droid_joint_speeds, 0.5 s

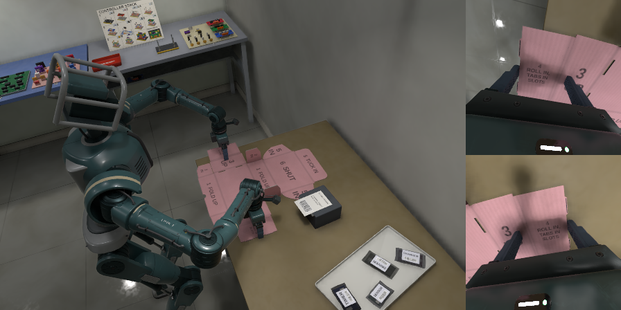R joints 77 48 -94 98 79 -77 52, 465 -227 15, 1 1 -100, -1 -100 -1, 91. L joints 76 48 -92 97 80 -78 49, 465 228 14, -2 -2 -100, -2 -100 2, 90. Torso joints 366. Base. Camera 274 -1013 1113, 14 73 -67, 95 -29 -12

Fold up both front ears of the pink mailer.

[0.13, -0.05, 0.08, 0.07, 0.10, -0.18, 0.09, 0.18, 0.17, -0.06, 0.02, 0.08, 0.11, -0.16, 0.12, 0.19, 0.001, 0.000, 0.000, 0.000]
